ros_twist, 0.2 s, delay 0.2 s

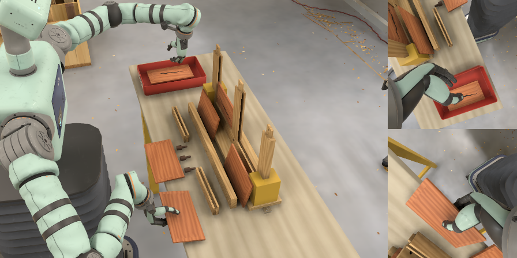R 381 -210 25, 91 12 -41, -40 -5 -91, 20, tips 13 24 104, 18 56 105, 4 56 105. L 441 441 191, -45 65 -61, -28 55 79, 27, tips 13 -20 104, 18 -59 105, 3 -59 106. Base. Camera 335 -989 1075, 10 74 -67, 99 -14 0

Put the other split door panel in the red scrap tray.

right_twist: {linear: {x: 0.001, y: 0.000, z: 0.005}, angular: {x: 0.00, y: 0.00, z: 0.00}}
right_gripper: {position: 0.014}
right_thumb: {thumb_x: 0.000, thumb_y: 0.006, thumb_z: 0.000}
right_index: {index_x: 0.000, index_y: 0.017, index_z: 0.000}
right_middle: {middle_x: 0.000, middle_y: 0.000, middle_z: 0.000}
left_twist: {linear: {x: 0.014, y: -0.138, z: 0.072}, angular: {x: -0.18, y: -0.44, z: 0.54}}
left_gripper: {position: 0.027}
left_thumb: {thumb_x: 0.000, thumb_y: 0.000, thumb_z: 0.000}
left_index: {index_x: 0.000, index_y: 0.000, index_z: 0.000}
left_middle: {middle_x: 0.000, middle_y: 0.000, middle_z: 0.000}
cmd_vel: {linear: {x: 0.000, y: 0.000}, angular: {z: 0.00}}
